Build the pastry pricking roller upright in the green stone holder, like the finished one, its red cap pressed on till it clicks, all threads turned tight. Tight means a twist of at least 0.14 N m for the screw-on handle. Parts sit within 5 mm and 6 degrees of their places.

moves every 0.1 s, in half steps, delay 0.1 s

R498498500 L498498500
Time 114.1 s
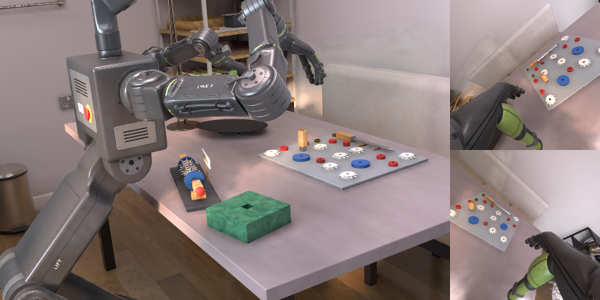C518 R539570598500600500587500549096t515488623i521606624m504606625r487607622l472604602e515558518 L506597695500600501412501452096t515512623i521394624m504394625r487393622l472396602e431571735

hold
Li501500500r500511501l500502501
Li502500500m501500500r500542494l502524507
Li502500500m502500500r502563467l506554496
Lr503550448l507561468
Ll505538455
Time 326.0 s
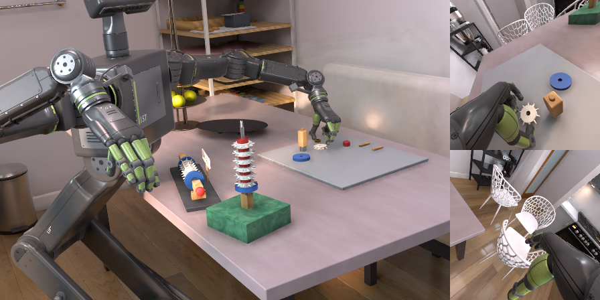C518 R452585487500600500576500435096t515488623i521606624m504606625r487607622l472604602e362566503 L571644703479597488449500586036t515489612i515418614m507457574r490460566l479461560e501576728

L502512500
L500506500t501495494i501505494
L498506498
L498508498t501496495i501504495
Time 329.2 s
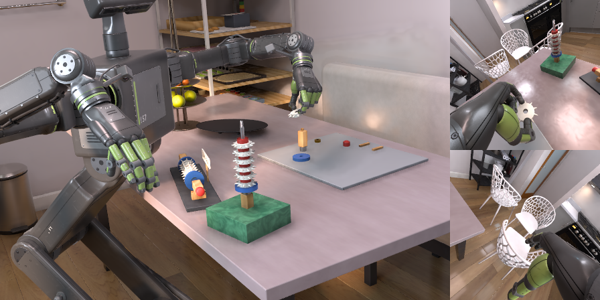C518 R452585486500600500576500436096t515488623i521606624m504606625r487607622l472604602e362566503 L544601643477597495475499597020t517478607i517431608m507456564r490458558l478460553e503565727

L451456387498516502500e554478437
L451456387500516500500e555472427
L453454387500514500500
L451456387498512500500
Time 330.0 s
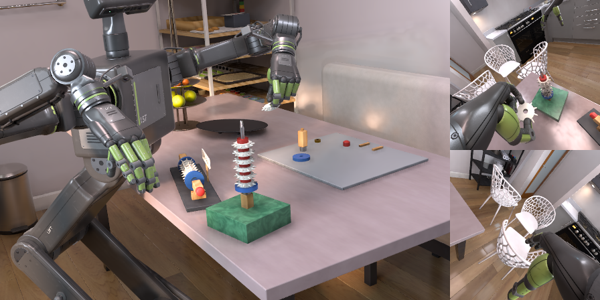C518 R452585486500600500576500435096t515488623i521606624m504606625r487607622l472604602e362566503 L521582590476597499492499600020t517478607i517430608m507456564r490458558l478460553e524551689

L452488397e514476405
L461498415e507484420
L472504438e502488440
L484504463498500500500
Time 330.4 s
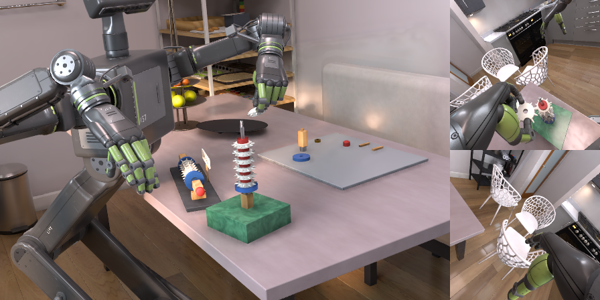C518 R452585486500600500576500435096t515488623i521606624m504606625r487607622l472604602e362566503 L513581573476597499491499600020t517478607i517430608m507456564r490458558l478460553e526547674

L493502484
L498500498
hold
hold
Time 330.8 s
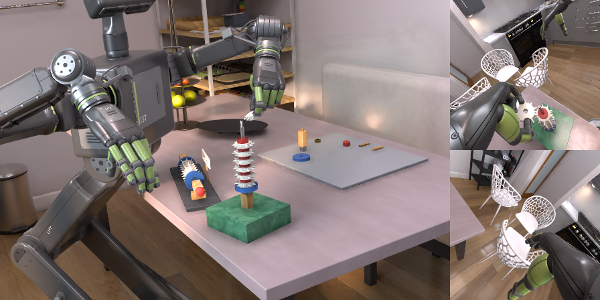C518 R452585486500600500576500436096t515488623i521606624m504606625r487607622l472604602e362566503 L512582569476597498492500600020t517478607i517430608m507456564r490458558l478460553e526547669

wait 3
L500498504
L500498506
hold
hold
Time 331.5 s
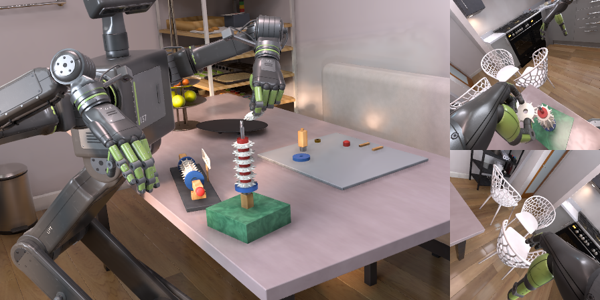C518 R452585486500600500576500435096t515488623i521606624m504606625r487607622l472604602e362566503 L512582569476597498492500600020t517478607i517430608m507456564r490458558l478460553e526547670

hold
L500498502500500504500
L500498502499500508500
L502500502499500518500
L502500502498500528500
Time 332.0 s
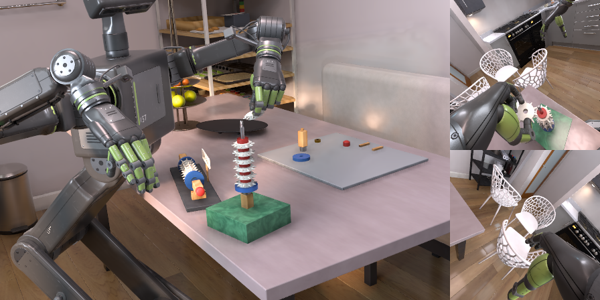C518 R452585486500600500576500435096t515488623i521606624m504606625r487607622l472604602e362566503 L511581569472596498492500600020t517478607i517430608m507456564r490458558l478460553e526548670

L502500502496500534500
L502500502496500532500
L502500502499500522500
L500500502499500512500
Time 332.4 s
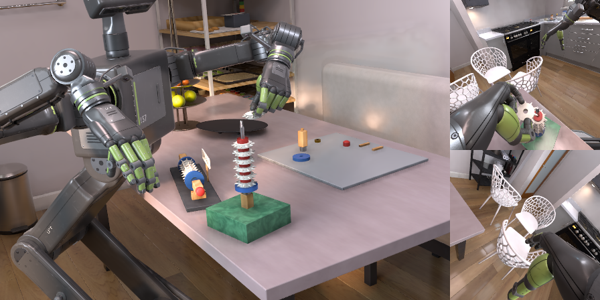C518 R452585486500600500576500435096t515488623i521606624m504606625r487607622l472604602e362566503 L511582569450586496492500600020t517478607i517430608m507456564r490458558l478460553e528557669

L498498502500500506500
hold
hold
hold
L494498502
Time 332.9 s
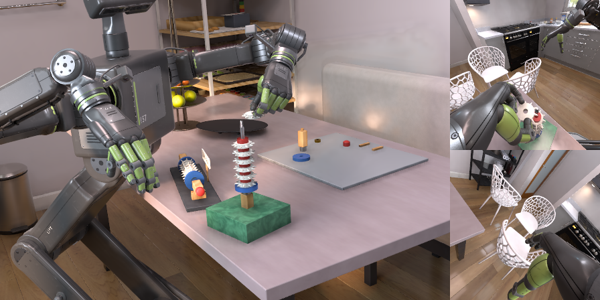C518 R452585486500600500576500435096t515488623i521606624m504606625r487607622l472604602e362566503 L511582569447585496492499600020t517478607i517430608m507456564r490458558l478460553e528557669

L486498499
L472498496e498488498
L462498496
L468500496
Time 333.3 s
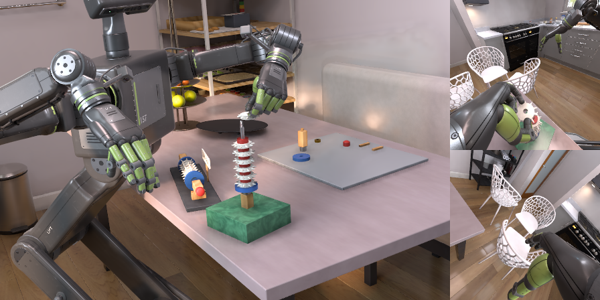C518 R452585486500600500576500435096t515488623i521606624m504606625r487607622l472604602e362566503 L507582568448585496492499600020t517478607i517430608m507456564r490458558l478460553e528556669

L482506499
L494512502
L498520502
L500524502
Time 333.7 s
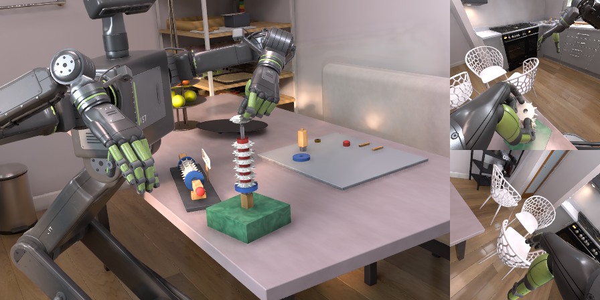C518 R452585486500600500576500435096t515488623i521606624m504606625r487607622l472604602e362566503 L503584568448585496492499600020t517478607i517430608m507456564r490458558l478460553e528556669

L500528502
L500530504
L500530504
L500524502
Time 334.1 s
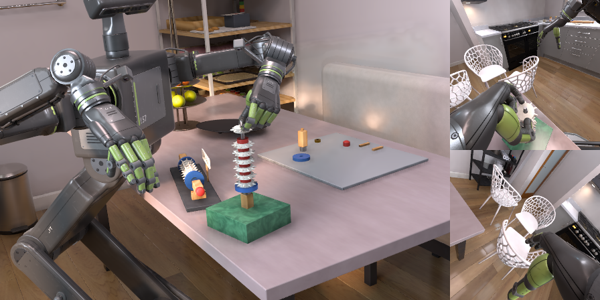C518 R452585486500600500576500436096t515488623i521606624m504606625r487607622l472604602e362566503 L503590568448585496492499600020t517478607i517430608m507456564r490458558l478460553e528560669

L500516502i501503499l500499499
L498508502t500499500i500501500l500499500
L500504502t500501500i500499500l500501500
L500500502t499504500i499497500l500501500
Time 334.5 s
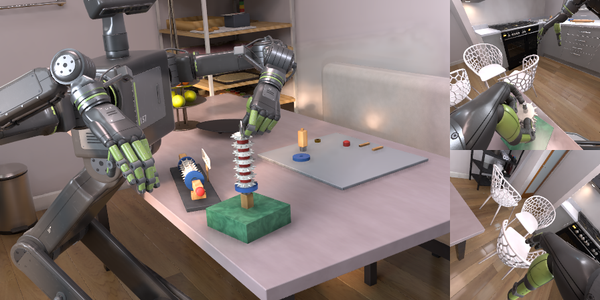C518 R452585486500600500576500436096t515488623i521606624m504606625r487607622l472604602e362566503 L503594568448585496492499600020t517478607i517430608m507456564r490458558l478459553e528562669

Lt499506500i499494500
Lt499506500i499492499m500501505r500502503l501500502
Lm500501507r501503504
Lm500501507r500501506l501501505
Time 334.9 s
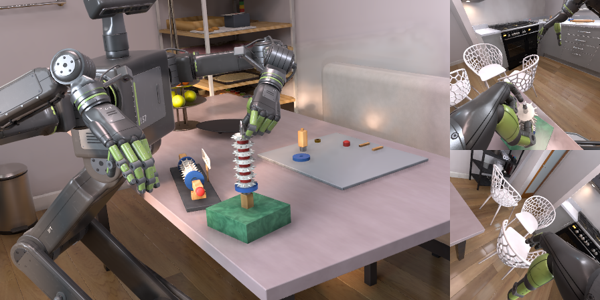C518 R452585486500600500576500435096t515488623i521606624m504606625r487607622l472604602e362566503 L503594568448585496492499600029t516484607i516423608m507457567r490460559l478460554e528562669

L500496502t499503502i499497503m500500505r500499504
L500492502t500502502r500499503l500501504
L508484505m499499502r500500502
L526474506e498482500
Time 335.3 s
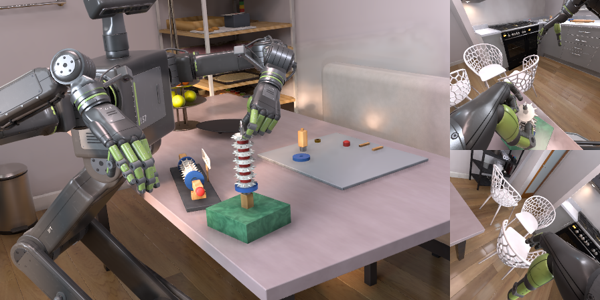C518 R452585486500600500576500435096t515488623i521606624m504606625r487607622l472604602e362566503 L504593568448585496492499600033t515487609i515419610m507457573r490460565l478461559e528562669

L546468507m500500501r500500501e498482500
L562472508e501498492
L560480508e501500492
L544492507e501500492
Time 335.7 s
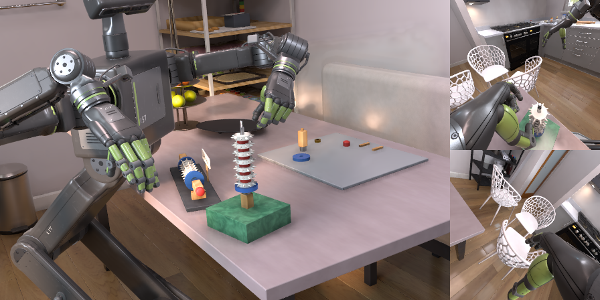C518 R452585486500600500576500435096t515488623i521606624m504606625r487607622l472604602e362566503 L515587569447585496492499600034t516487609i515419611m506457574r490460566l478461559e528560669

L522494503
hold
L500498502
hold
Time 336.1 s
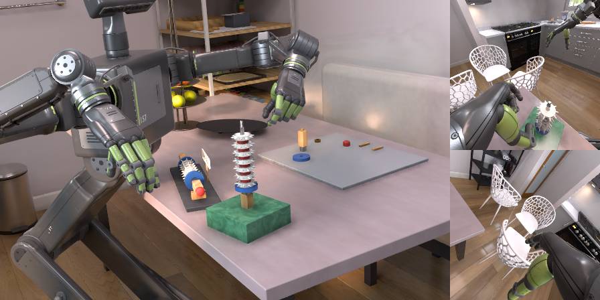C518 R452585486500600500576500435096t515488623i521606624m504606625r487607622l472604602e362566503 L518586569448585496492499600034t516487609i515419611m506457574r490460566l478461559e528560668

hold
Lt500500501i500500501
Lt500503506i499496507
Lt502510512i499487513
Lt499519513i500483512
Lt498521507i501483505
Lt499514502
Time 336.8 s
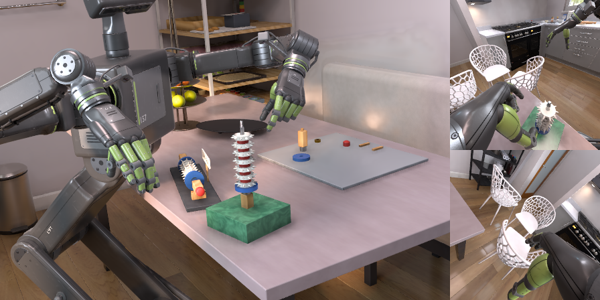C518 R452585486500600500576500435096t515488623i521606624m504606625r487607622l472604602e362566503 L518586569448585496492499600052t517497621i514405624m506457574r490460566l478461559e528560668

Li501495499
Lt500502500
Lt500501500
hold
L500500506t500488501i500518502
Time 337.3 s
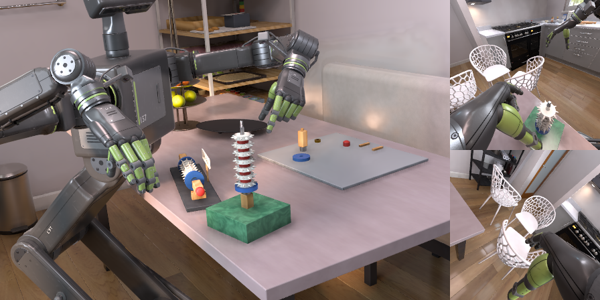C518 R452585486500600500576500435096t515488623i521606624m504606625r487607622l472604602e362566503 L518586569448585496492499600071t515512623i515395624m506457574r490460566l478461559e528560668

L501502512t500489501
L508508529500502498500t500486501
L519518553500506498500t500495500
L527528578500508498500t500494500
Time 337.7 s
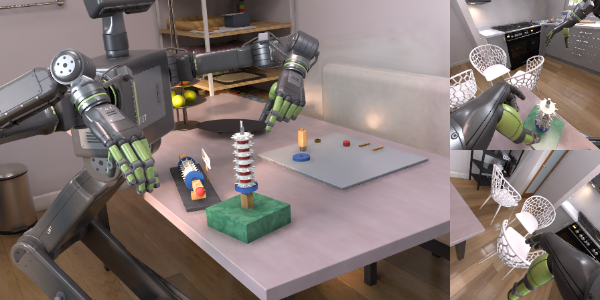C518 R452585486500600500576500435096t515488623i521606624m504606625r487607622l472604602e362566503 L519587571448585497492499600051t515500624i515412626m506457574r490460566l478461559e528561670

L534536598500512496500t500497500i500502500
L537540611498514496500t500493500i500507500m500500497r500500498l501499498e489526573
L539542615498516496500t500498500i500502500m500500499r499500500l501500500e483524575
L539542615500516496500i500498500m500500501r500500501e482518567
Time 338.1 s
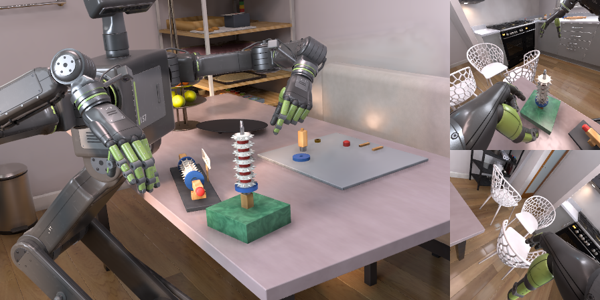C518 R452585486500600500576500436096t515488623i521606624m504606625r487607622l472604602e362566503 L526595591450587500500500600043t515494624i515415626m506457574r490460565l479461559e527567684

L539542613500516496500l500500501
L539542613500516496500t500501500
L539544615500516494500i500499500
L539542615500516494500
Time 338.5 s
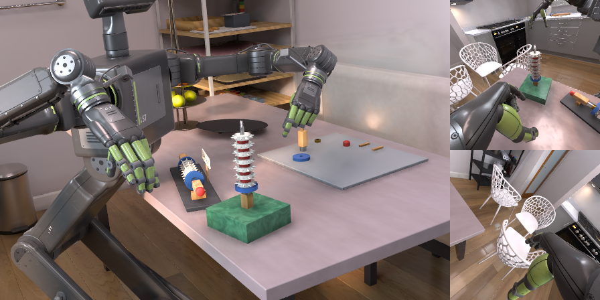C518 R452585486500600500576500435096t515488623i521606624m504606625r487607622l472604602e362566503 L536606618454588506513500599043t515493624i515413626m506457574r490460566l479461559e521572701

L539542613500516496500e477508541
L539544613498516496500e482504533
L539546613498516496500
L539548611500512496500
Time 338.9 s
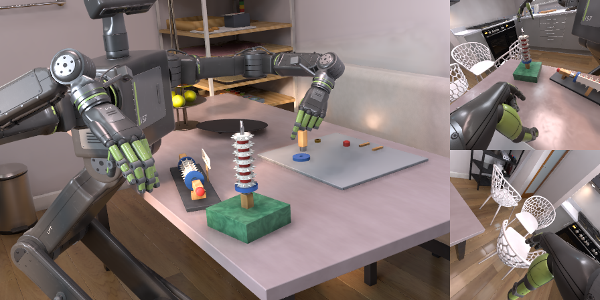C518 R452585486500600500576500435096t515488623i521606624m504606625r487607622l472604602e362566503 L545615642458590510524501597044t515493624i515413626m506457575r490460566l479461559e517575708

L539552609
L535550604
L532548596
L527542578e505504492
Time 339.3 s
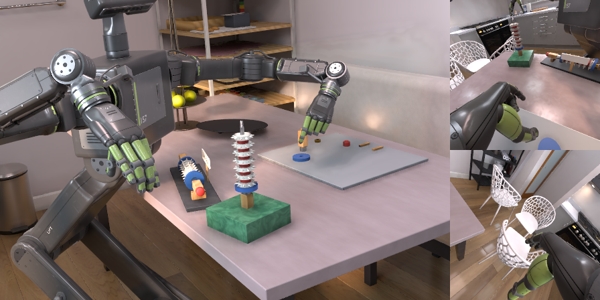C518 R452585486500600500576500436096t515488623i521606624m504606625r487607622l472604602e362566503 L553626665459590511528501596044t515494624i515413626m506457575r490460566l479461559e515578711

L520532557e507502488
L514518537
L507510518
L504504506
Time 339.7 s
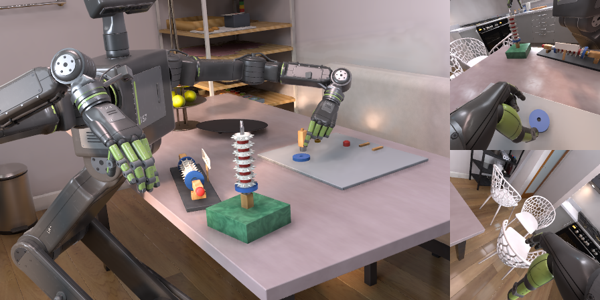C518 R452585486500600500576500435096t515488623i521606624m504606625r487607622l472604602e362566503 L557633676459590511528500596044t515494624i515413626m506457575r490460566l479461559e516579709

L500500502
hold
hold
L500498500
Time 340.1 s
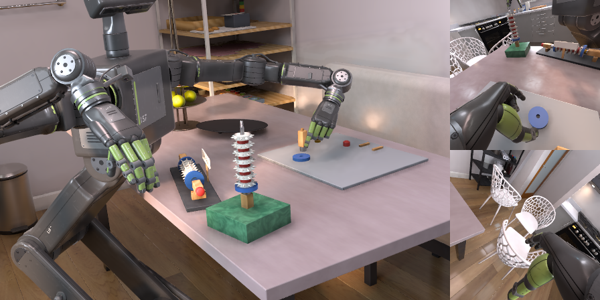C518 R452585486500600500576500435096t515488623i521606624m504606625r487607622l472604602e362566503 L557633677459591512528500596044t515493624i515413626m506457575r490460566l479461559e516579708

hold
hold
L500498498
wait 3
L496502502
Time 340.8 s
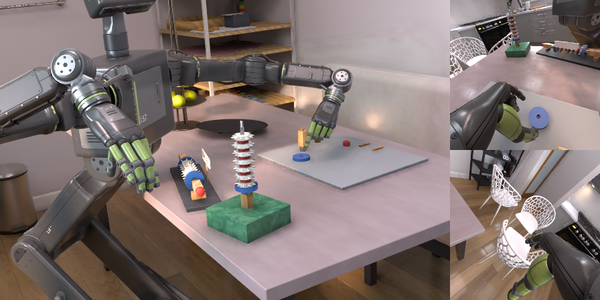C518 R452585486500600500576500435096t515488623i521606624m504606625r487607622l472604602e362566503 L558633677459591512528500596044t515493624i515413626m506457575r490460566l479461559e517579708

L492508503
L484520507
L477532509
L475540508
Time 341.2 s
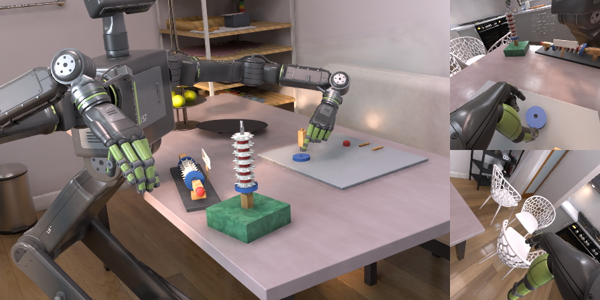C518 R452585486500600500576500435096t515488623i521606624m504606625r487607622l472604602e362566503 L555637678459591512528500596044t515493624i515413626m506457575r490460566l479461559e514581711

L482542507
L490536503
L496528502
L500516500
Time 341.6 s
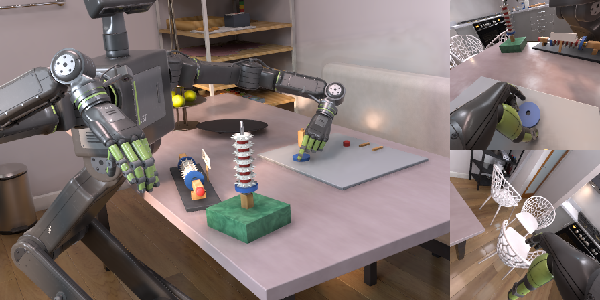C518 R452585486500600500576500435096t515488623i521606624m504606625r487607622l472604602e362566503 L552645679459591512528500596044t515493624i515413626m506457575r490460566l479461559e513584712

L500506500
hold
Lt499500500
Li499499500
hold
Lt499495500i499504500
hold
L500500500
Lt499496500i500504500
